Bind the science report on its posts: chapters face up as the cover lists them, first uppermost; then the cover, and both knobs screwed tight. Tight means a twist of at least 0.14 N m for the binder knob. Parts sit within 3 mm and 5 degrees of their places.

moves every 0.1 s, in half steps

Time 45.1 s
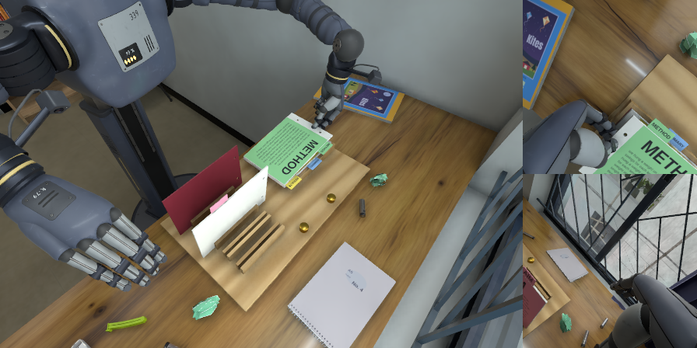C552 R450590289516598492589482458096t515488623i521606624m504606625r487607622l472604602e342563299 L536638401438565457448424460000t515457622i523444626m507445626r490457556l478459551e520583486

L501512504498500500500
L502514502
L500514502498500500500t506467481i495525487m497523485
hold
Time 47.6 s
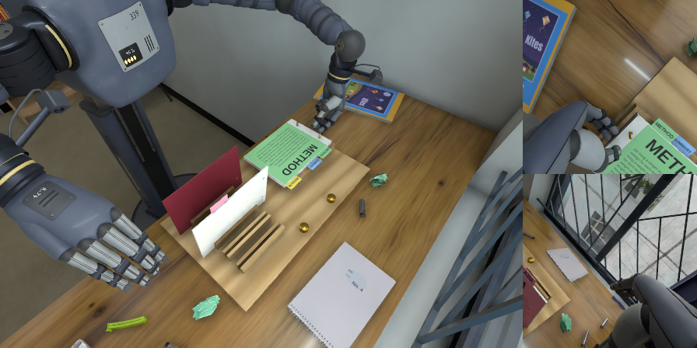C552 R450590289516598492589482458096t515488623i521606624m504606625r487607622l472604602e342563299 L538639404437564456449423461015t515468624i524437626m507438625r490459565l479461559e519584488

L502444500496502499500i500500499r500501501
L484436478481508492500i500501500
L467438456467514484500e496486526
L453452443455518482500
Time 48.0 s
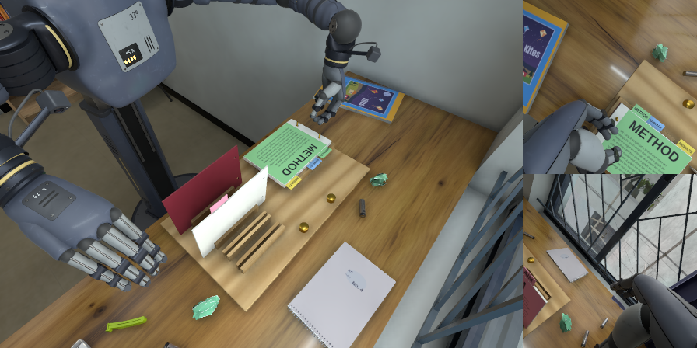C552 R450590289516598492589482458096t515488623i521606624m504606625r487607622l472604602e342563299 L534626397439561450440423478016t515469624i524438626m507438625r490460566l479461559e519581491

L449466435449520481500
L449478434445520480500
L453486436446520478500
L456496439446520478500
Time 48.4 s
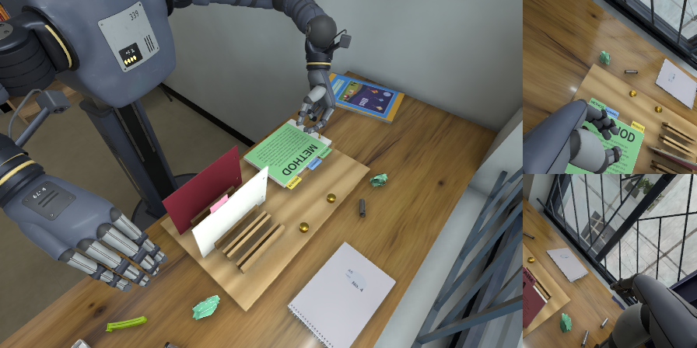C552 R450590289516598492589482458096t515488623i521606624m504606625r487607622l472604602e342563299 L524621382440550438427434517016t515469624i524438626m507438625r490460566l479461559e516586495

L460506440445520480500
L461514442445520480500
L463518443446520478500e483552492
L463520443446520478500
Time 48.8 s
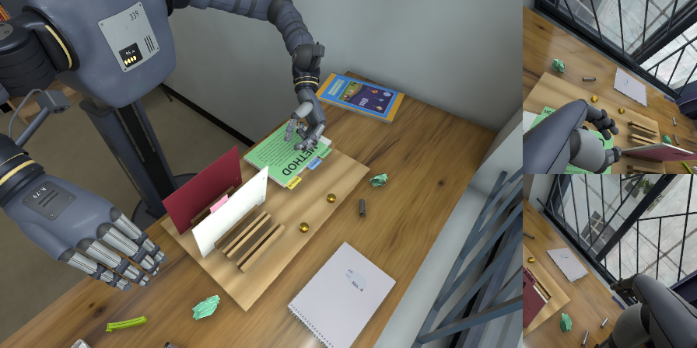C552 R450590289516598492589482458096t515488623i521606624m504606625r487607622l472604602e342563299 L516623369437535431423460550016t515469624i524438626m507438625r490460566l479461559e513596495

L461522442447520480500
L461524442453518481500
L463526447461514483500
L463526455475508491500
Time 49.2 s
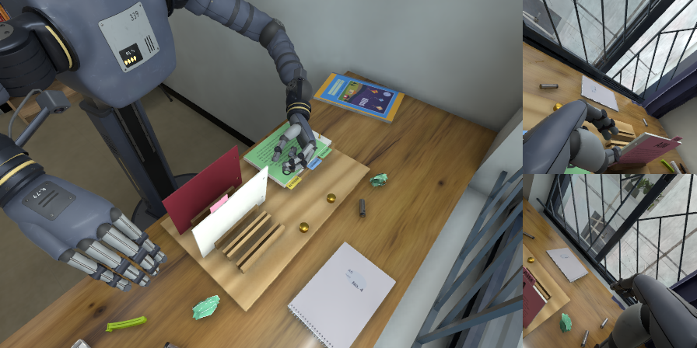C552 R450590289516598492589482458096t515488623i521606624m504606625r487607622l472604602e342563299 L508627357432521430427489568016t515469624i524438626m507438625r490460566l479461559e507612487

L465526464489502495500
L478516479
L491506494
hold
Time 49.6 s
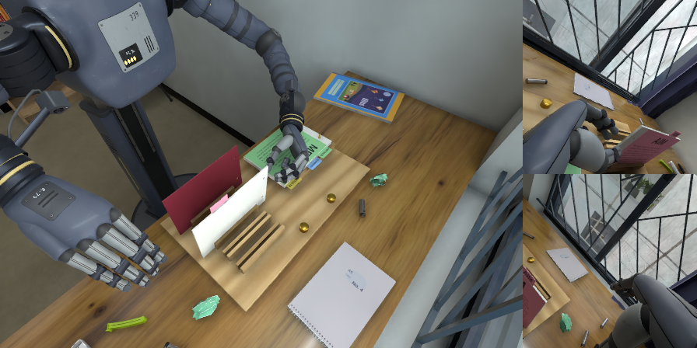C552 R450590289516598492589482458096t515488623i521606624m504606625r487607622l472604602e342563299 L504630353432520430427492568016t515469624i524438626m507438625r490460566l479461559e504617482

hold
hold
hold
L490502492
L480506481
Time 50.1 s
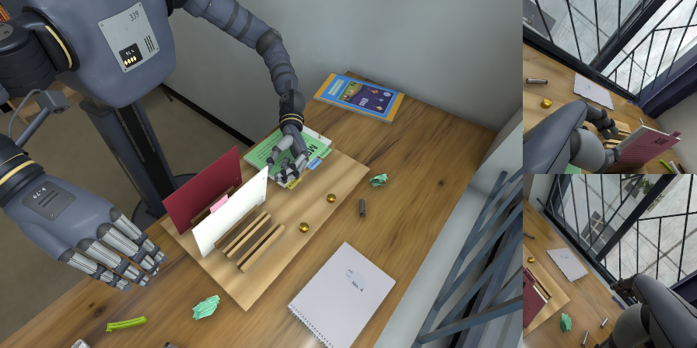C552 R450590289516598492589482458096t515488623i521606624m504606625r487607622l472604602e342563299 L504630352432521430427492568016t515469624i524438626m507438625r490460566l479461559e504617482

L476506478
L478506481t500496500i500506500m500505500
L487502487t500495500e507490487
Lt500495500i500507500m500506500e505492495
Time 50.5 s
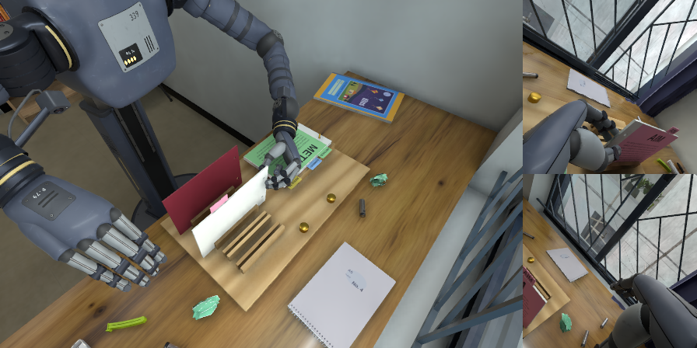C552 R450590289516598492589482458096t515488623i521606624m504606625r487607622l472604602e342563299 L499631348432520430427492568009t515466624i524442626m507442626r490460566l479461559e505617478

Lt500495500i500507500m500506500
Lt500495500i500506499m500506500
Lt500495500
Lt502484494i497509496m499507496r500500499l500500499
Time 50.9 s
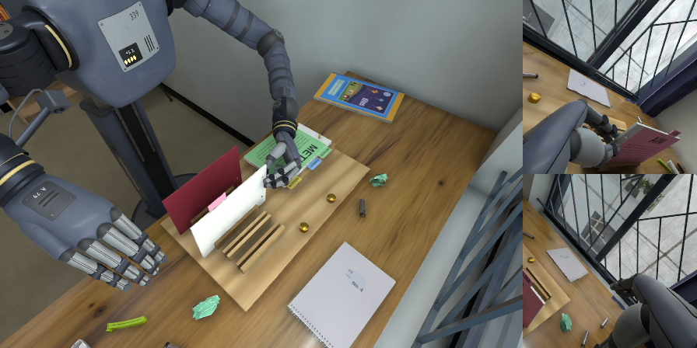C552 R450590289516598492589482458096t515488623i521606624m504606625r487607622l472604602e342563299 L500631348432520430427492568001t515463625i525448626m507447626r490460566l479461559e506616478

Lt504468484i495516493m498514491r500500497l500500497
Lt507458474i493522489m498520486l501500497
Lr500500497
Li493523489m497520487r500500497l501499498
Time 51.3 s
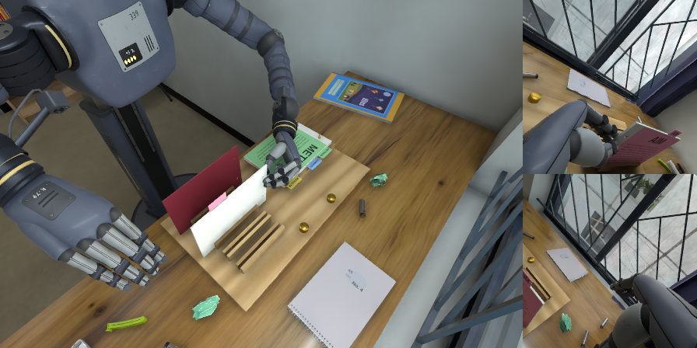C552 R450590289516598492589482458096t515488623i521606624m504606625r487607622l472604602e342563299 L500631348432520430427492568000t515460624i525449626m506448625r490460563l479461557e506616478

Lr500500497l500500498
L500496500r500500497l500500498
L505474503497500503500i493523488r500500497l500500498
L512452509495500505500
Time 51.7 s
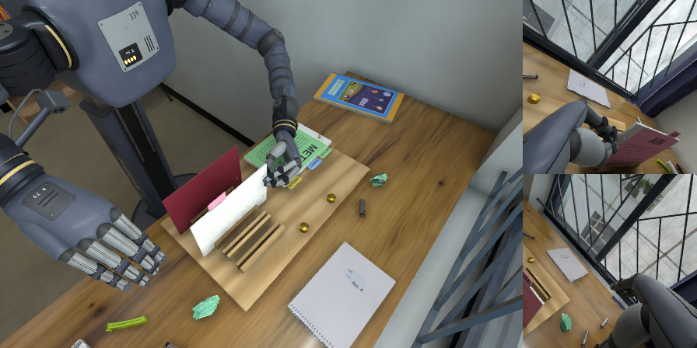C552 R450590289516598492589482458096t515488623i521606624m504606625r487607622l472604602e342563299 L500629348432519429427492568000t515461624i524449626m506448625r491460559l479460554e506616478

L520438519495500505500t507459475r500499498l500499498
L532438530494500507500
L556454553
L577474576499502504500r499499499l500499499
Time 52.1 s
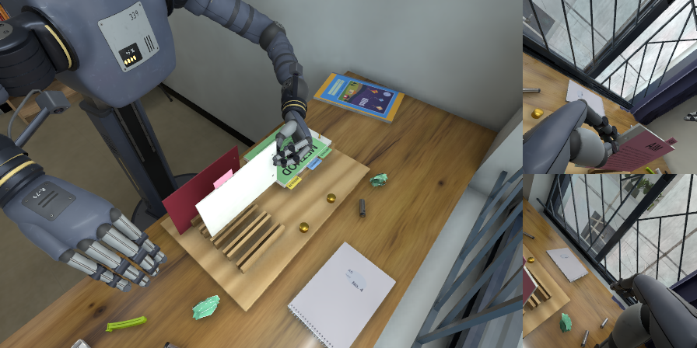C552 R450590289516598492589482458096t515488623i521606624m504606625r487607622l472604602e342563299 L507617355432515429427491568000t514461624i524449626m506448625r491459557l479459552e507613485

L593482590501502504500
L598486595501502504500
L598488595502500502500i493522489m498520488r500498499e494484548
L594490592505500505500e501476541
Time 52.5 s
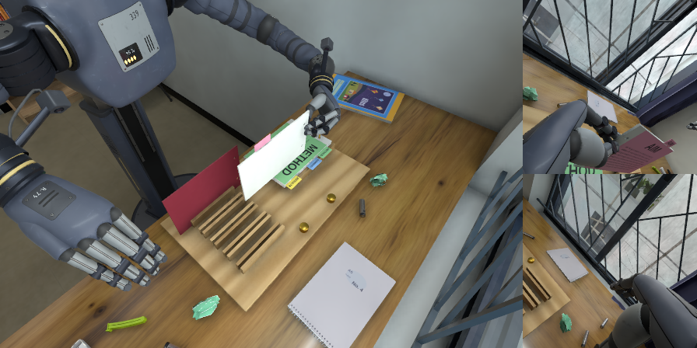C552 R450590289516598492589482458096t515488623i521606624m504606625r487607622l472604602e342563299 L527614376431514429428489568000t514461624i524449626m506448625r490458556l478458551e503611497

L584496584515502516500e509466533
L566504572525502526500e515458524
L536512549534500532500e519456514
L510518529539502535500e521458507
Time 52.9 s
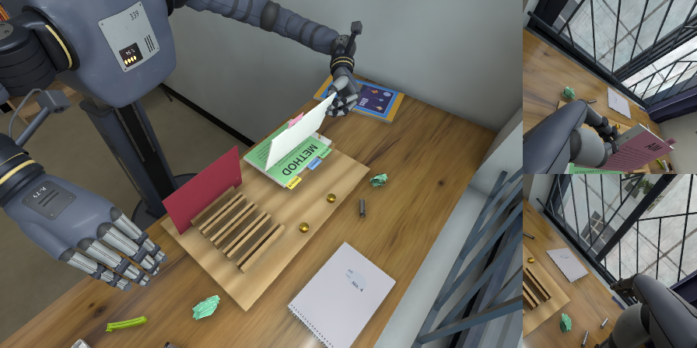C552 R450590289516598492589482458096t515488623i521606624m504606625r487607622l472604602e342563299 L540615392428513432432466565000t514461624i524449626m506448625r490457556l478458551e506603502

L499520516541502538500e521464496
L497520514541500538500e519472490
L495522513541500538500e518476483
L495522513541502538500e519478478
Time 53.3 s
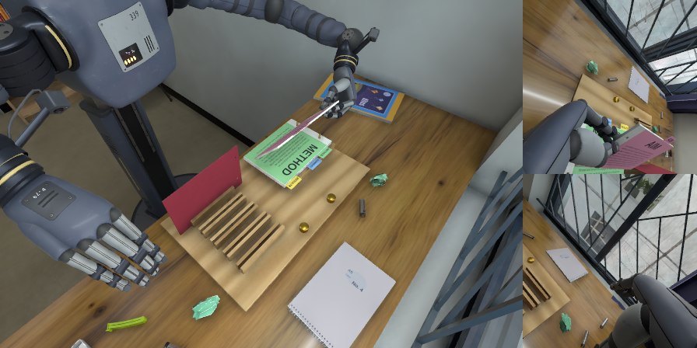C552 R450590289516598492589482458096t515488623i521606624m504606625r487607622l472604602e342563299 L539619396424511436448431550000t514461624i524449626m506448625r490457556l478458551e510596501

L495520513539502537500e518484473
L495520513539502537500e517486469
L495520511540502540500
L495522513541502538500
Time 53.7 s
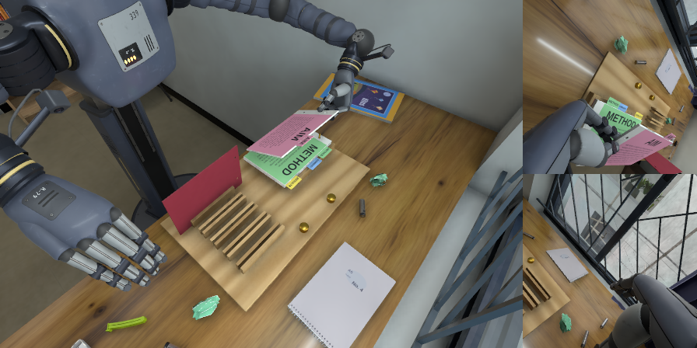C552 R450590289516598492589482458096t515488623i521606624m504606625r487607622l472604602e342563299 L538624399421506439473408527000t514461624i524449626m506448625r490457556l478458551e514593495

L495522513541502538500
L495522513539502537500
L496530509529502527500
L497536505517500516500
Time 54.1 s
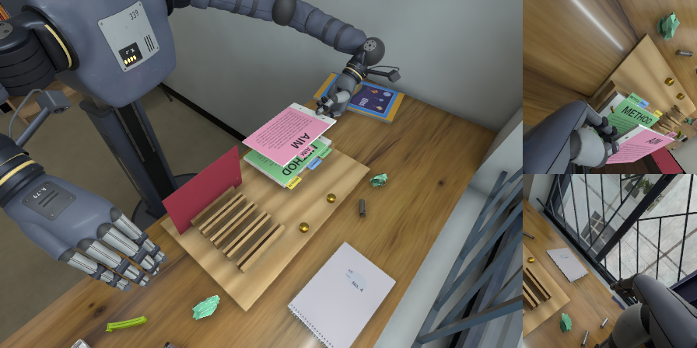C552 R450590289516598492589482458096t515488623i521606624m504606625r487607622l472604602e342563299 L537629401420501441498400501000t514461624i524449626m506448625r490457556l478458551e517593486

L497526503507500508500
hold
hold
hold
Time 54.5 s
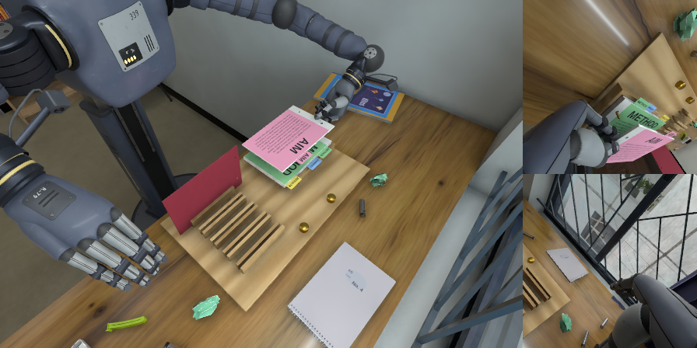C552 R450590289516598492589482458096t515488623i521606624m504606625r487607622l472604602e342563299 L537632402420500441501400498000t514461624i524449626m506448625r490457556l478458551e517594484

L500508500506496491500
L500518502514492483500
L498512500521494470500
L496502499527498463500
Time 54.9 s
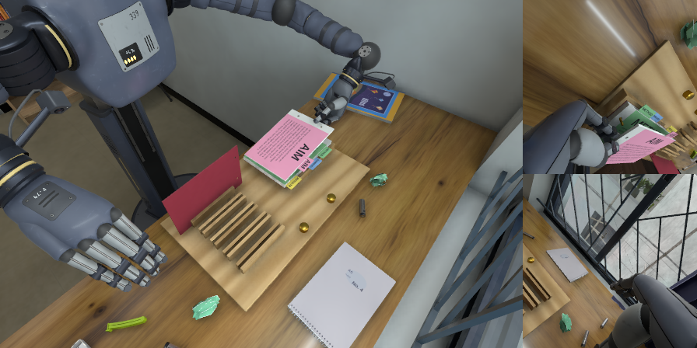C552 R450590289516598492589482458096t515488623i521606624m504606625r487607622l472604602e342563299 L537635402423516439489401488000t514461624i524449626m506448625r490457556l478458551e517592488

L495498497530500457500e512458511
L495500495532500456500
L495500495532502458500
L495500495531502460500i492524487
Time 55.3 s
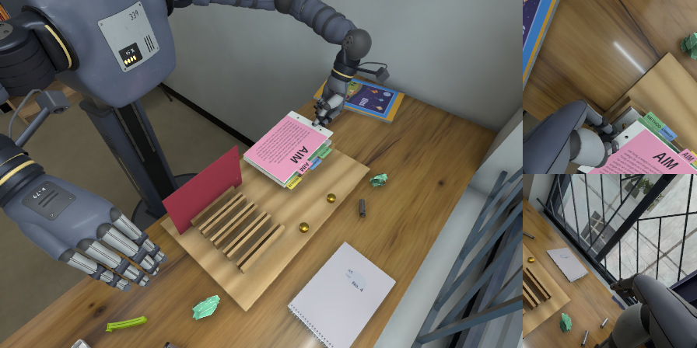C552 R450590289516598492589482458096t515488623i521606624m504606625r487607622l472604602e342563299 L536636401433552447461414466000t515460624i525447626m506447626r490457556l478458551e519584489

L495500495526500465500
L495500497521500472500
L496502499512502484500t506462477i491528486m498523485
hold
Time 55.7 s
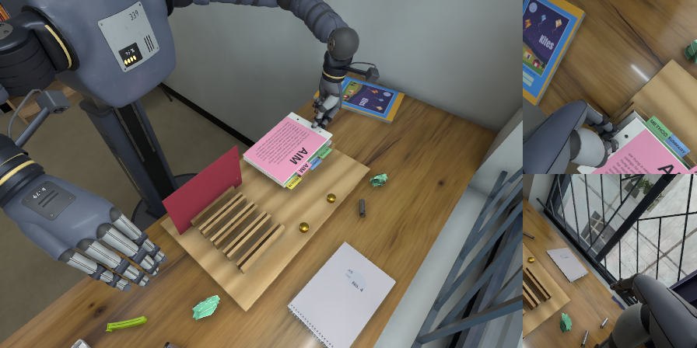C552 R450590289516598492589482458096t515488623i521606624m504606625r487607622l472604602e342563299 L536637401444571457446429454000t515458623i525444627m506446627r490457556l478458551e520581486

Lt506463478i490530485m498524484
L500500500500500498500
hold
hold
L500504502500498500500
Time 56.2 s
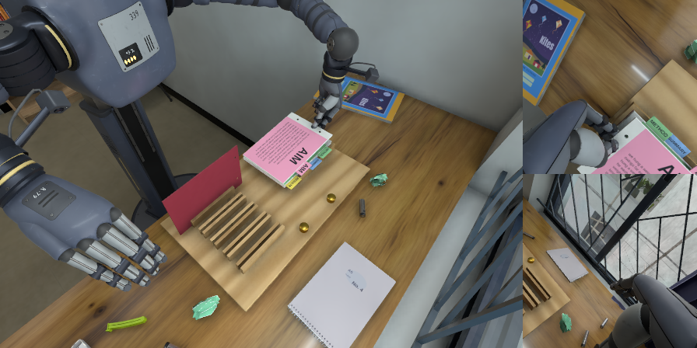C552 R450590289516598492589482458096t515488623i521606624m504606625r487607622l472604602e342563299 L536637401444571457446430454000t515458623i526444627m506446627r490457556l478458551e520581486

L501510504498498502500
L502514502498498502500
L502512502498500502500
L500508500
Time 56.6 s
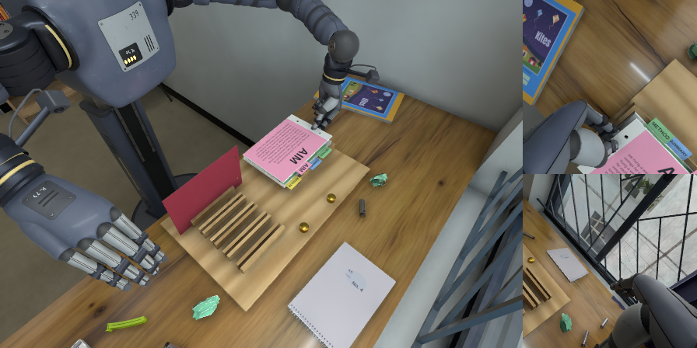C552 R450590289516598492589482458096t515488623i521606624m504606625r487607622l472604602e342563299 L536639401443568455448427455000t515458623i526445627m506445627r490457556l478458551e520582487

Lt507464479m498525483
L500502500500500498500
hold
Lt505472486i492524490m498519488
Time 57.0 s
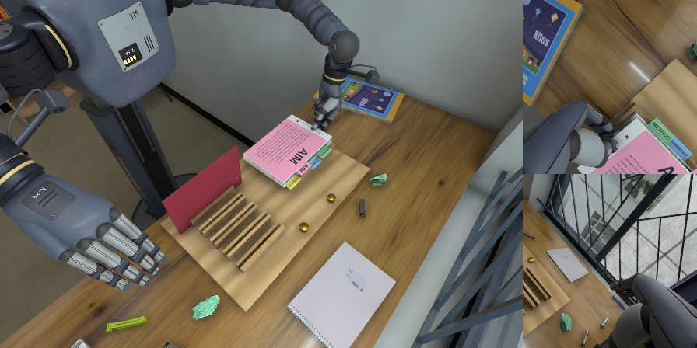C552 R450590289516598492589482458096t515488623i521606624m504606625r487607622l472604602e342563299 L536639401443568454449427455000t515458623i526445627m506446627r490457556l478458551e520582487

L498502498t501490496i497508497m500507496
Lt500501500i500499500m499499500
L495500497t500501500i500495501m499498500
L493498494t500501500m499496500
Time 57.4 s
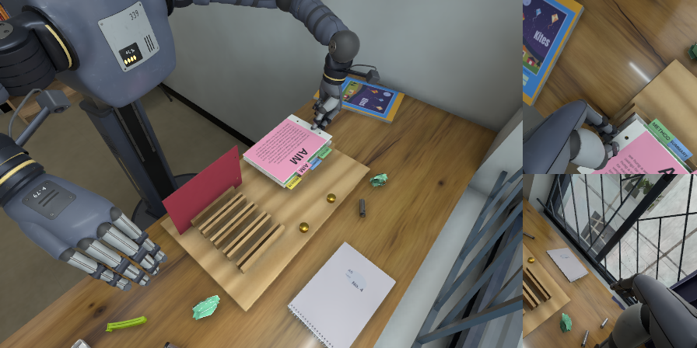C552 R450590289516598492589482458096t515488623i521606624m504606625r487607622l472604602e342563299 L536639401443568454449427455002t515462623i525444627m506444627r490457556l478458551e520582487

L497498497t500502500i500494500m500496500
L500500502t500508501i499494498m500494499r500502504l500501501
L505500507t500508501i500490498m500496499r500501504l501502505
L508500510i500489497m500499499r500502507l500501504
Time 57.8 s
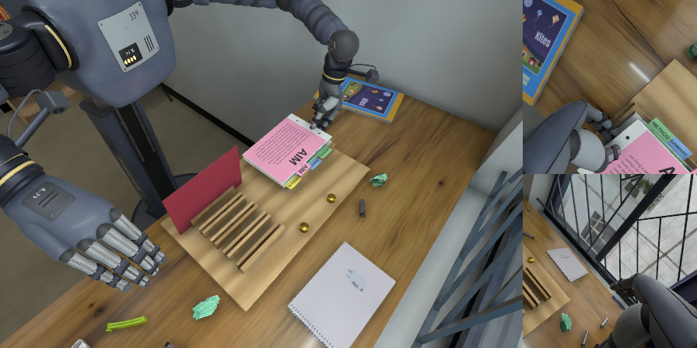C552 R450590289516598492589482458096t515488623i521606624m504606625r487607622l472604602e342563299 L536639402443569455448427455014t515468624i524439626m506438626r490459559l478460553e520582487

L510500510t501500500i500496498l500501503
L508496508t500499500i499501499m500499499r500499503l500500502
L507474506t500499500i499504500m500499499r500500502
L502448502496502499500i500503501r500500502l500500502
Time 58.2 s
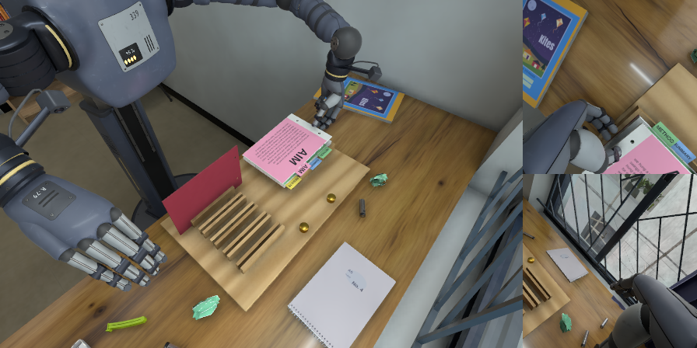C552 R450590289516598492589482458096t515488623i521606624m504606625r487607622l472604602e342563299 L538637403443569455448427455017t515469624i524436624m506438625r490459564l478460557e520581488

L481436492483508492500i500502501e498476526
L460438479470514485500l500500502
L443454469459520483500l501500501
L437468462453522481500l501500501
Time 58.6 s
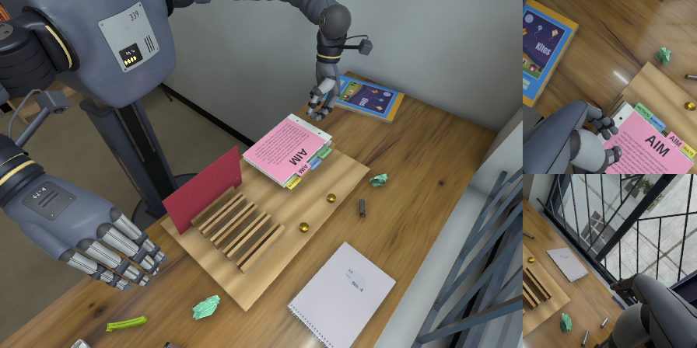C552 R450590289516598492589482458096t515488623i521606624m504606625r487607622l472604602e342563299 L531625399445565447437426475016t515469624i524437625m506438625r490459565l478460559e518578496

L435480461451522479500
L437484462451522479500
L438492464451522481500
L442498467451522479500
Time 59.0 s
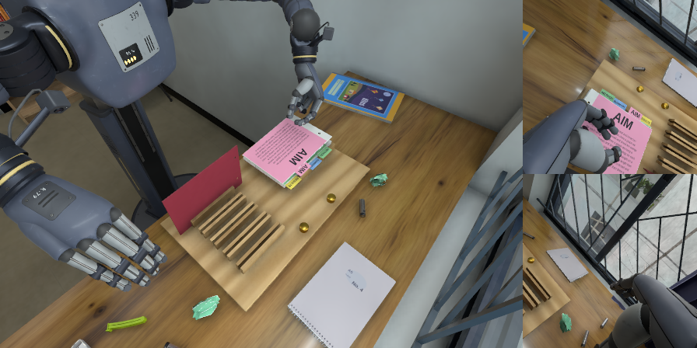C552 R450590289516598492589482458096t515488623i521606624m504606625r487607622l472604602e342563299 L518621389445553436424435511016t515469624i524437625m506438625r490459565l479460559e514583504

L445506470451522479500
L447512470451522479500
L447516470451522479500e483534513
L447518470449522479500
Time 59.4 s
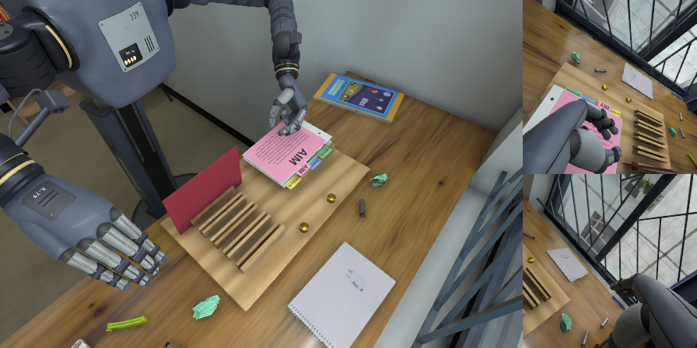C552 R450590289516598492589482458096t515488623i521606624m504606625r487607622l472604602e342563299 L506622382442539429420459543016t515469624i524437625m506438625r490459565l479460559e509590507

L447518470449522481500
L449520470453522481500
L450518468459520483500
L452520467465516484500
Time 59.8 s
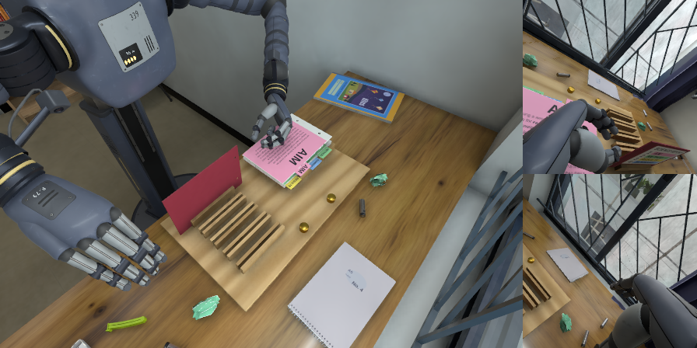C552 R450590289516598492589482458096t515488623i521606624m504606625r487607622l472604602e342563299 L495625375435524428425490565016t515469624i524437625m506438625r490459565l479460559e508597504

L457522464479508491500
L464522468492502498500
L480512481
L495504495
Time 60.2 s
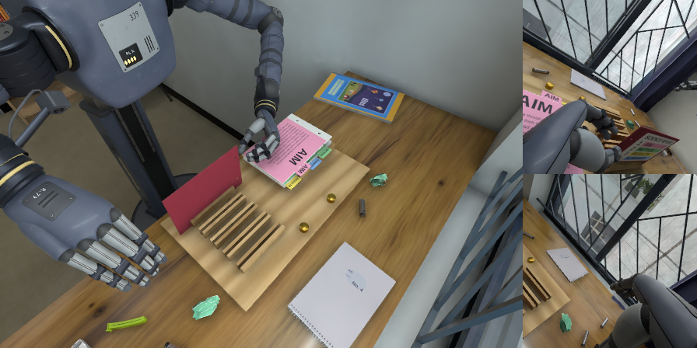C552 R450590289516598492589482458096t515488623i521606624m504606625r487607622l472604602e342563299 L488629368433520429427500568016t515469624i524437625m506438625r490459565l479460559e505608498

hold
hold
L515486514
L530472529504498501500t501495499i500503500m500502500
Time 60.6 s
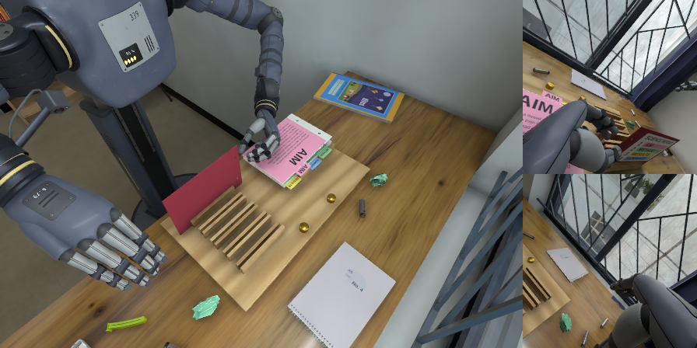C552 R450590289516598492589482458096t515488623i521606624m504606625r487607622l472604602e342563299 L489628369433520429427499568016t515469624i524437625m506438625r490459565l479460559e506606499

L545468537517494506500t500498500i500502500
L550474535531490515500t500495499i500503499m500502499
L552478532541486519500t500501500i500499500m500500501
L549484527547482521500i500499500m500500501
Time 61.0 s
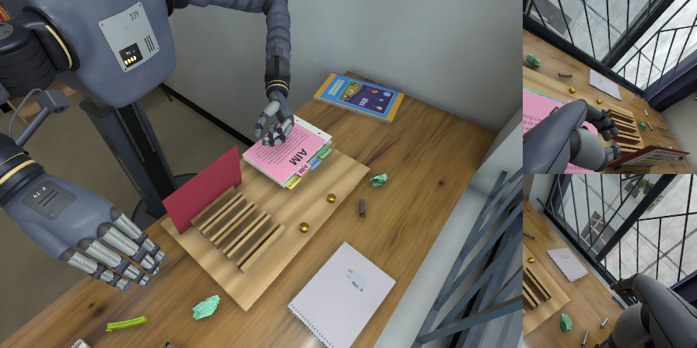C552 R450590289516598492589482458096t515488623i521606624m504606625r487607622l472604602e342563299 L499623377436528429423479561010t515465624i524440625m506440625r490459565l479460559e509593506

L548486525549482519500
L550486525549482519500
L550486525547484521500
L550490525547482521500
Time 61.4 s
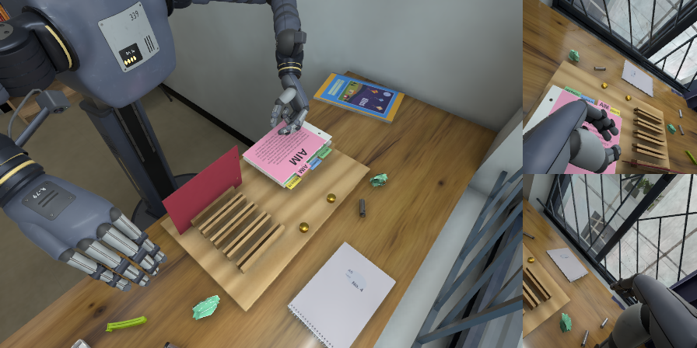C552 R450590289516598492589482458096t515488623i521606624m504606625r487607622l472604602e342563299 L510621383440542432423449537012t515467624i524439625m506439626r490459565l479460559e512585506

L552494526549482521500
L554498526549484521500
L557504529549484521500
L559510531549482521500
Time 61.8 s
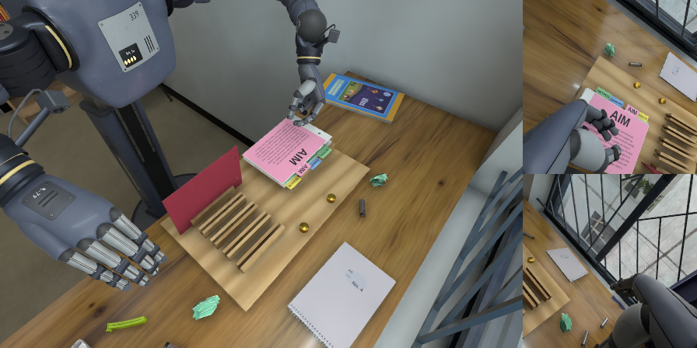C552 R450590289516598492589482458096t515488623i521606624m504606625r487607622l472604602e342563299 L521621390440554441431428506012t515467624i524439625m506439626r490459565l479460559e516579500

L558514533549482519500
L558516533547484519500e519476451
L553520530541486517500
L544524524534488514500
